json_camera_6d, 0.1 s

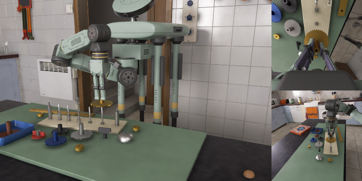R -141 18 956, 0 97 24, 25 -23 94, 15. Base. Camera 395, 0 -97 -24
{"arm": {"position": [-0.141, 0.018, 0.956], "rotation": [-0.968, -0.059, 0.246, 0.253, -0.228, 0.940], "gripper": 0.015}, "base": [0.000, 0.000, 0.000]}

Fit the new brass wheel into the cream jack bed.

{"arm": {"position": [-0.141, 0.021, 0.957], "rotation": [-0.968, -0.058, 0.246, 0.253, -0.228, 0.940], "gripper": 0.000}, "base": [0.000, 0.000, 0.000]}
